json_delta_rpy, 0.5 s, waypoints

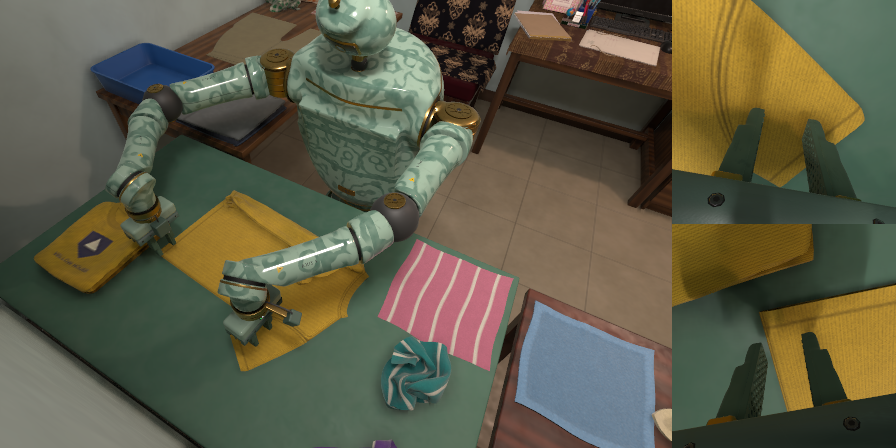R 612 -278 800, 0 0 -100, -100 7 0, 30. L 677 65 802, 0 0 -100, 100 -8 0, 33. Base. Camera 887 336 1541, -57 -29 -77, -49 87 3

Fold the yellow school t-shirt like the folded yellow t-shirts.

{"right": {"position": {"x": -0.7, "y": -1.1, "z": -25.7}, "rotation": {"roll": 0.0, "pitch": 0.0, "yaw": 0.1}}, "left": {"position": {"x": -1.7, "y": 0.0, "z": -26.0}, "rotation": {"roll": 0.0, "pitch": 0.0, "yaw": 0.1}}, "base": {"forward": 0.3, "left": 0.2, "turn_left": 0.0}}
